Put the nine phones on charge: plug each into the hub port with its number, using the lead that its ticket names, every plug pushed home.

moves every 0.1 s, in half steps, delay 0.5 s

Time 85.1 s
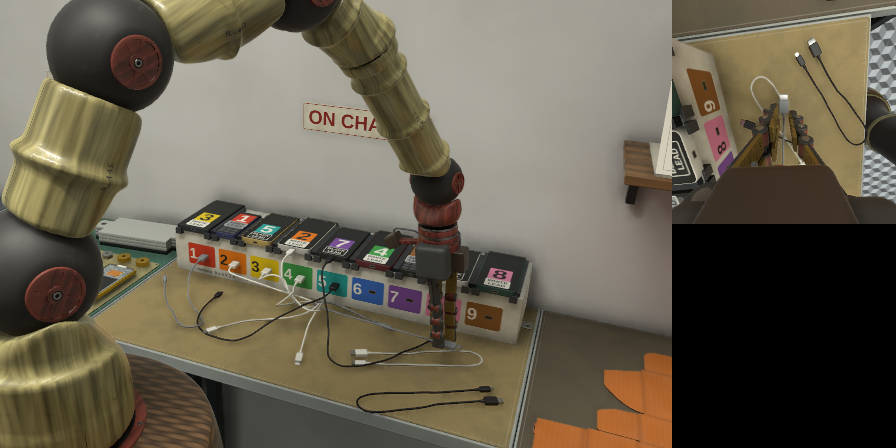C524 R552654487512599495457501410015e487512441

R567486452499504497500
R568486453499506497500
R568488453501506498500
R568490453501506498500
R568490453
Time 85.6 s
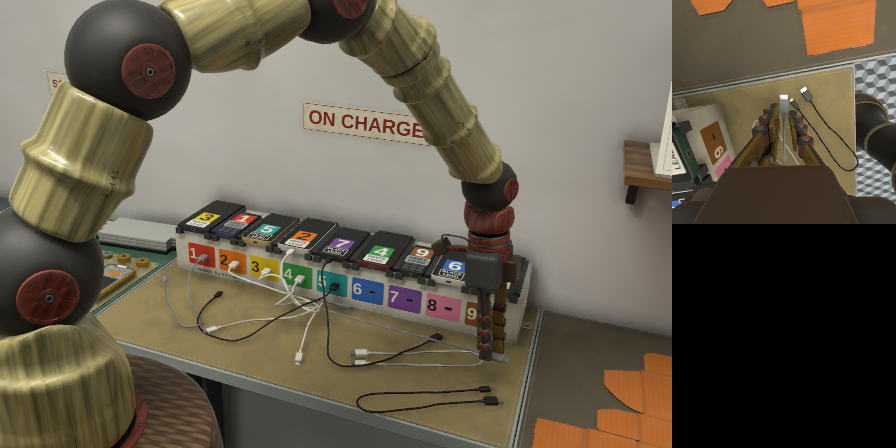C524 R570652475511599494452500412015e496515435

R568488453498504499500
R566488453498506499500
R556490462
R541492470
R518494483501502498500
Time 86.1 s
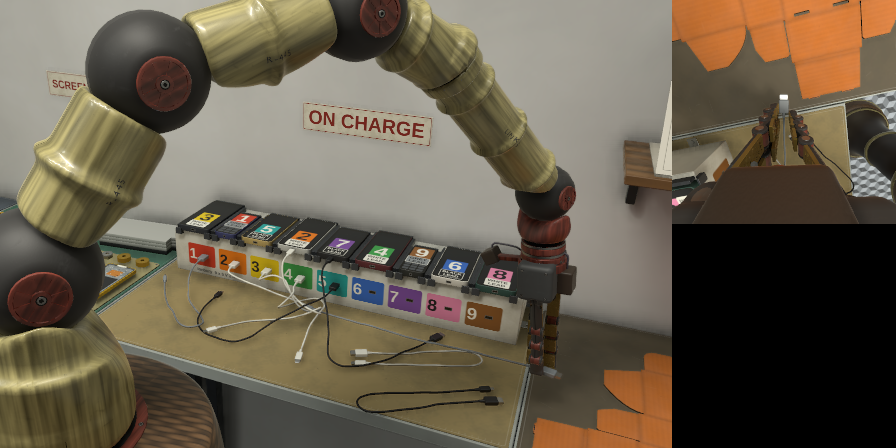C524 R587650463511599494449501414015e505519428

hold
hold
hold
hold
hold
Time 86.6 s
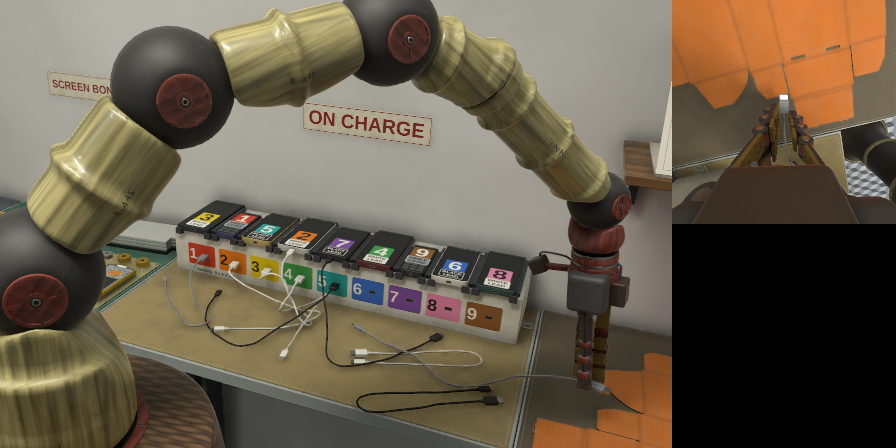C524 R600649455511599493446501416015e511523424

R487496507500484500500
R474496520499468502500
R458496536500448500500
R448494547500434500500
R443496551500426500500
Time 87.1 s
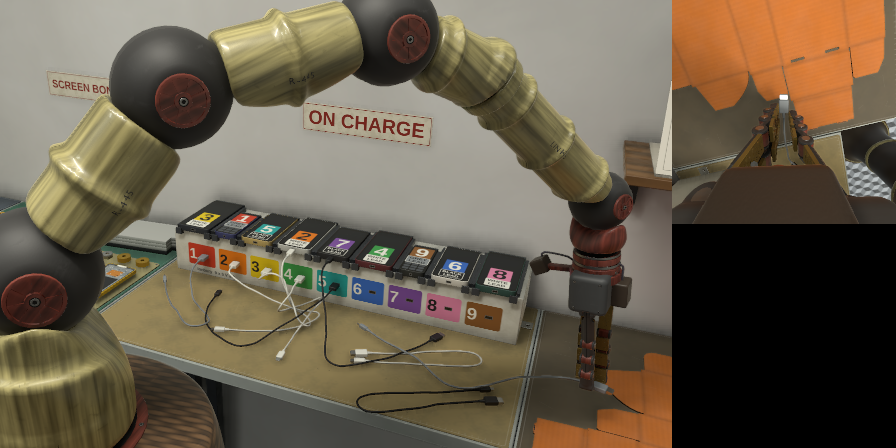C524 R600649455512599494446501416015e511523424

R444494554500424500500
R444498554501424503500
R448498556501424503500
R449498557500424500500
R448500559500424500500
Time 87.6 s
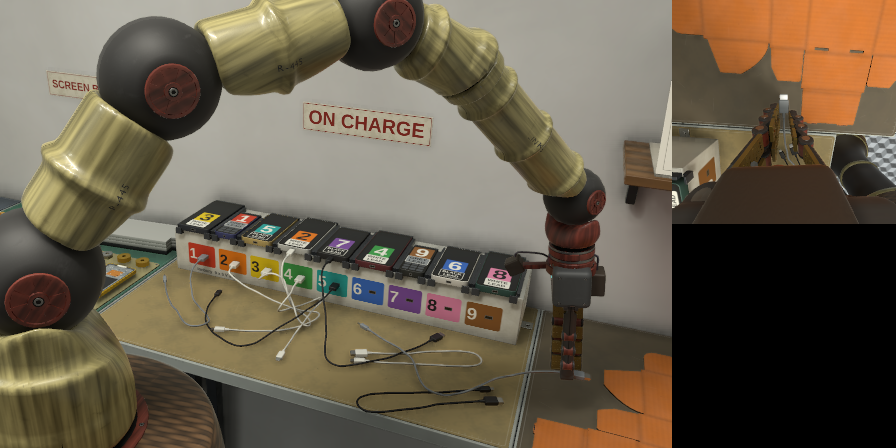C524 R591649464513599498488500401015e505518427

R450502560502424501500
R455504562502424501500
R463510564502424501500
R470514565500428500500
R482518559500446500500
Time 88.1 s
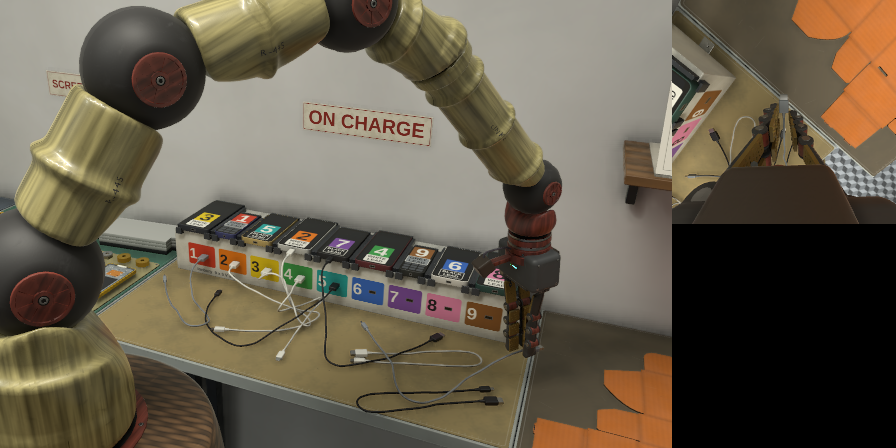C524 R578649479512599506551499414015e499515432

R493516548501466498500
R498510529
R498502512503494499500
R497496501
hold
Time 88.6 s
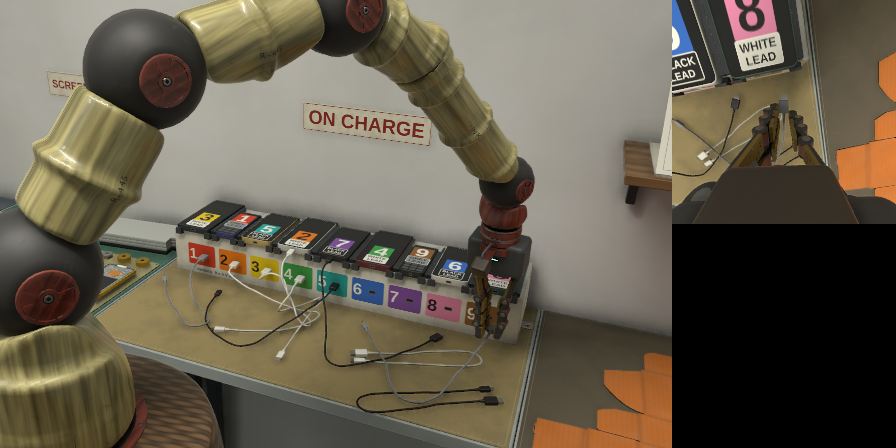C524 R570653495506599511591499459015e498519439

hold
hold
R502496505
R502496513
R504494518
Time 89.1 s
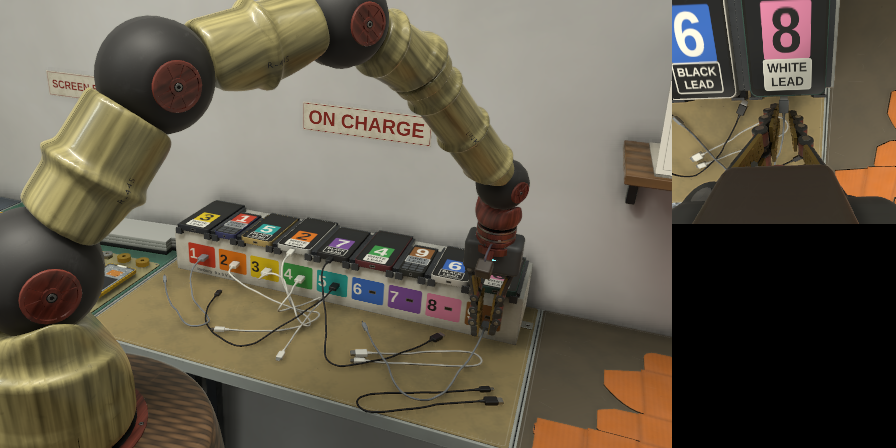C524 R570655499505599512594499465015e499521441

R504494518503500499500
R504492514
R505492512
R505492512504500497500
hold
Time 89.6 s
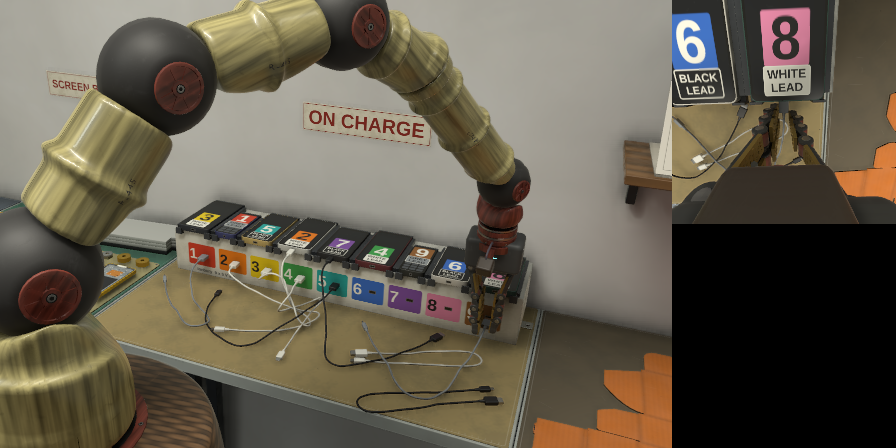C524 R570655501505599512594499465015e499523443

hold
hold
R505490512
R508490520505502498500
hold
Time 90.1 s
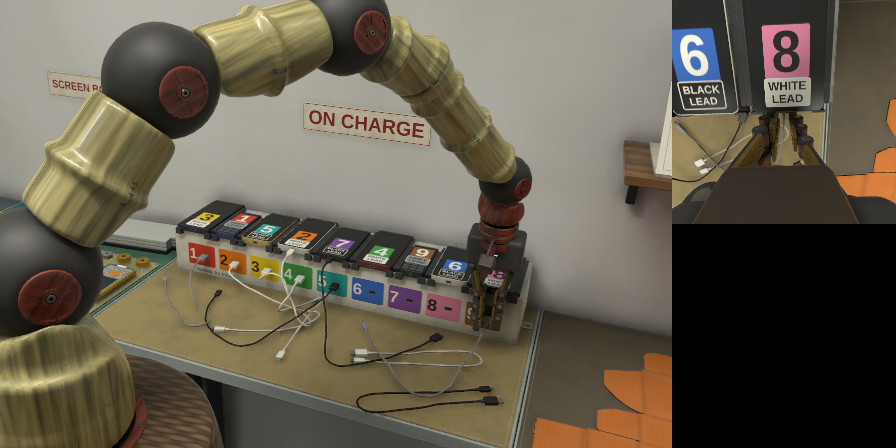C524 R571655503505599512594500465015e500524443

R508490520
R508490520
hold
hold
R502494508504500497500
R500496500500500500510
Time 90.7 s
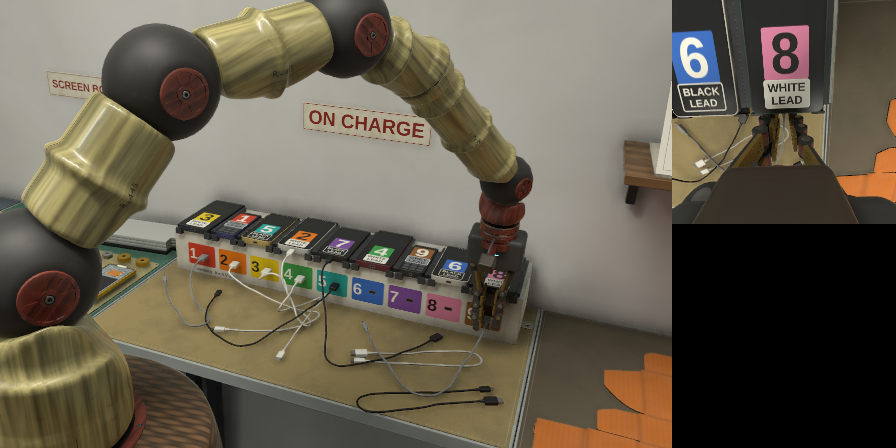C524 R571655503504599512594500465015e501525444

R499496497500500500508
hold
hold
hold
hold
R494494494
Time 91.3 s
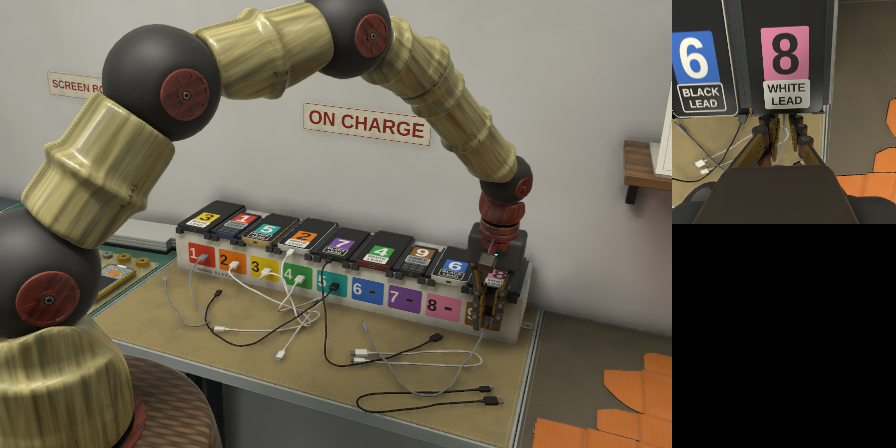C524 R571655503504599511594500465015e501525444

R490480488
R487468482500502500500
R472472480500510500500
R448490483500522500500
R420508501500546500500
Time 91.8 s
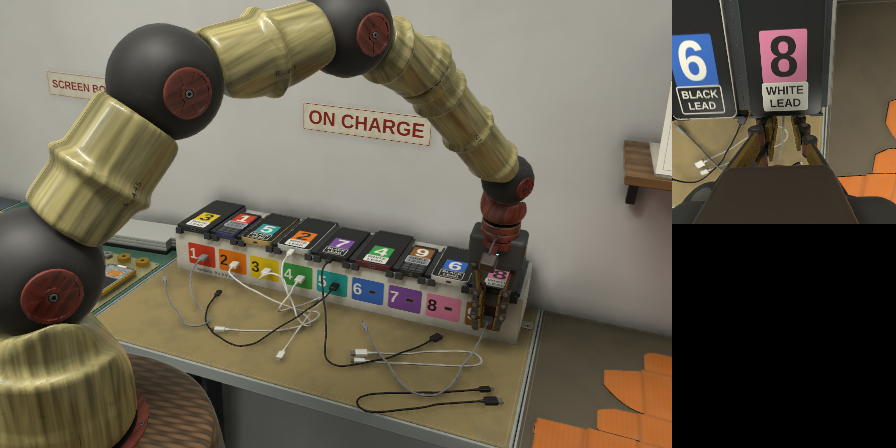C524 R572655503504599512594500465023e500524444

R405516517498564499505
R413514531498562499500
R436506534500546500500
R467500523500524500500
R486498509
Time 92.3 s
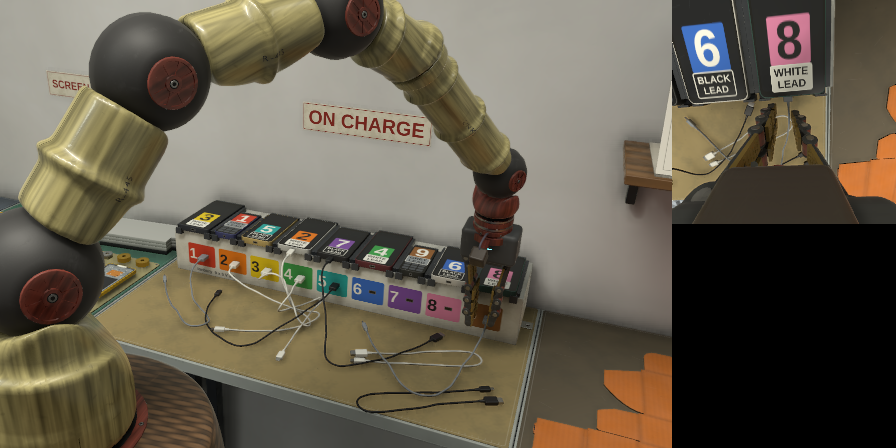C524 R564651500505599511589500455023e494517442

R496496500
R496494498502500501500
hold
hold
hold
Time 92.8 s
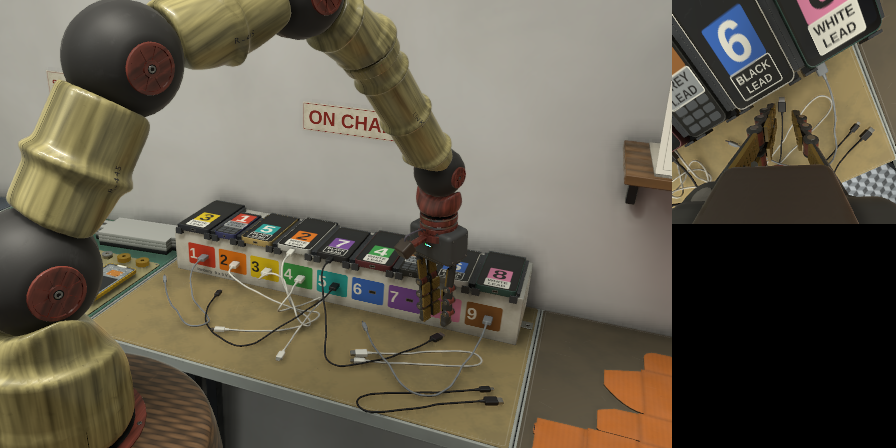C524 R549654507510599508566499425028e486515447

hold
hold
R496512495
R491530491
R488548489500502500500
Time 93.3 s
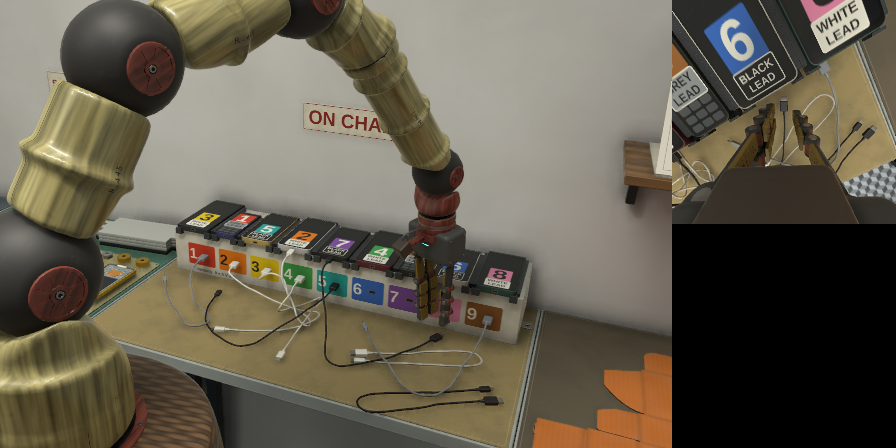C524 R548654507509599508566500425028e486514447

R490550493
R493538496
R496518498
hold
R497500496
hold
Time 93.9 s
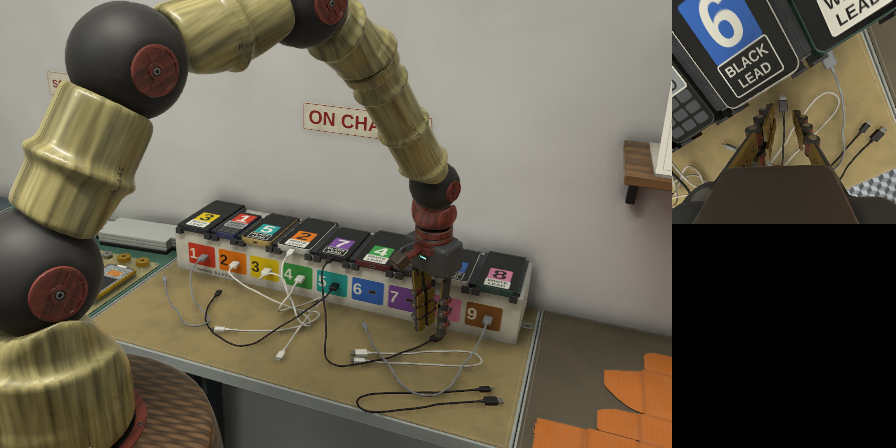C524 R547663505509599508565500424028e488519448

R497500496500500500472
hold
hold
hold
hold
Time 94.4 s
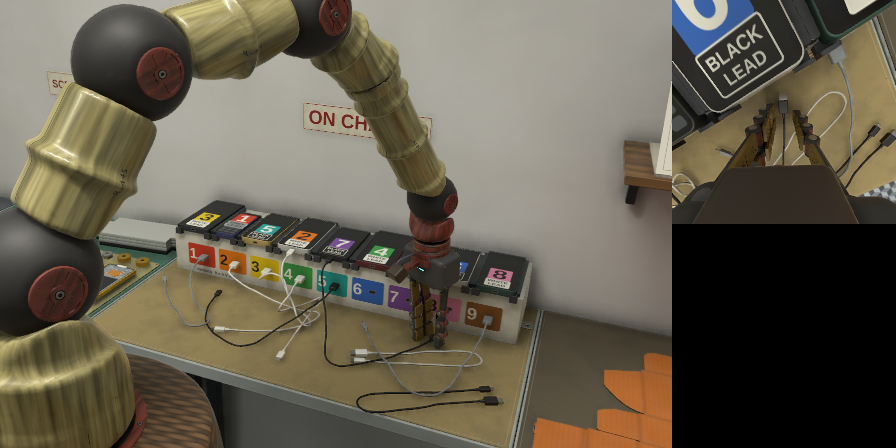C524 R547665505509599509565500424028e489520449

hold
hold
R498498499499500497500
hold
hold
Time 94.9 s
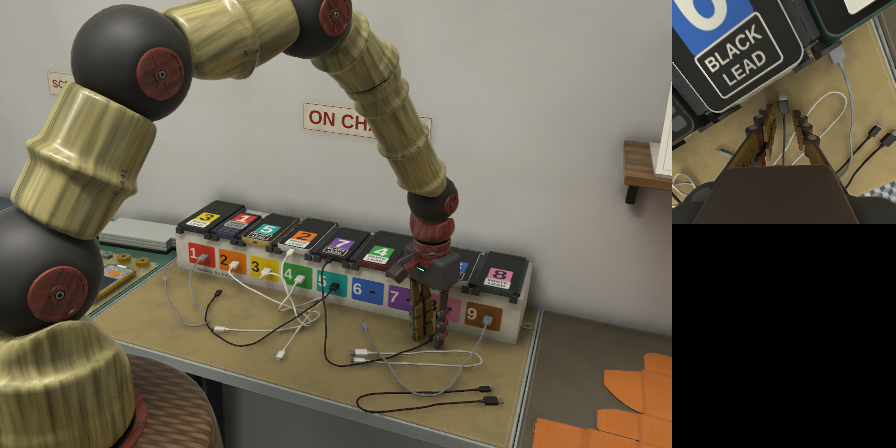C524 R547665505509599509565501424022e489520449

hold
hold
R492482498500494500500
R485466499500486500500
R473452504501468498500
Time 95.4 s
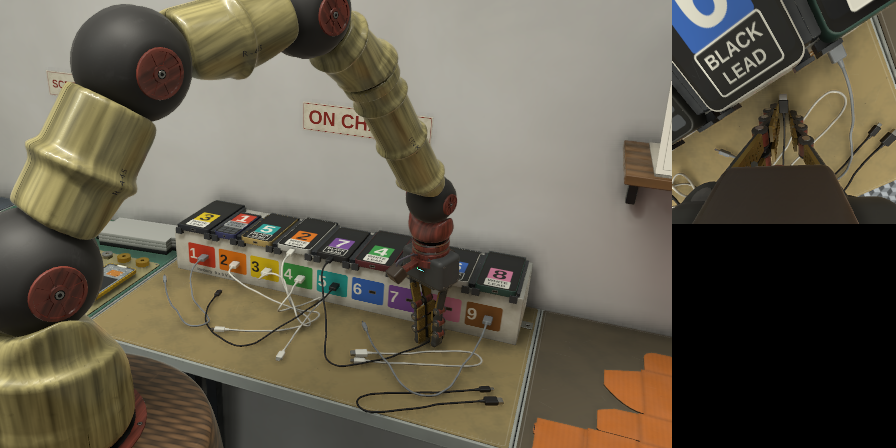C524 R547665505510599508565500424015e489520449

R464452508500452500500
R457456513500442500500
R457462520500444500500
R462478525500458500500
R469494529499476502500
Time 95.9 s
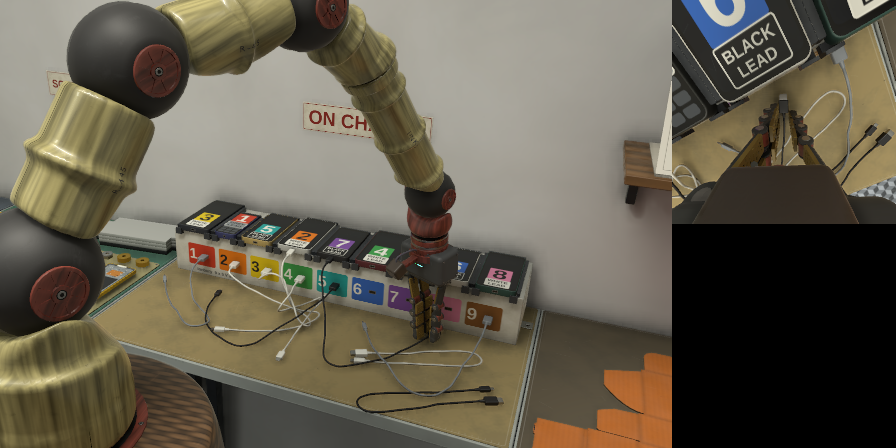C524 R545661506509599509572500431015e486516447

R480502521
R491502509500498500500
hold
R497496496
hold
